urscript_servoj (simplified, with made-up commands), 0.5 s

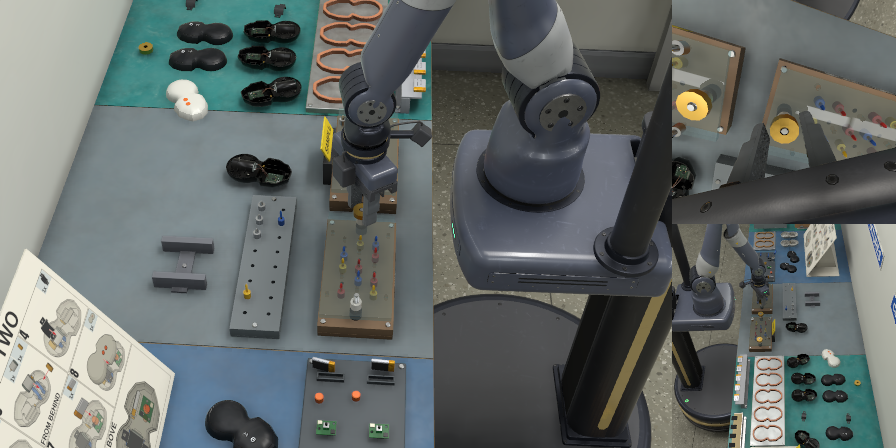R joints -12 28 127 1 24 -21, 316 54 877, 1 1 -100, -53 84 0, 34. Torso joints 528. Base. Camera 313 1020 1902, 3 -67 -74, -100 -5 0
servoj([-0.2024, 0.4916, 2.2165, 0.0127, 0.4262, -0.3735])
rq_move(177)
set_torso([0.528])
set_base([0.000, 0.000, 0.0000])

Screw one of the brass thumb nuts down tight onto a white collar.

servoj([-0.2061, 0.4925, 2.2152, 0.0072, 0.4257, -1.5482])
set_base([0.000, 0.000, 0.0001])
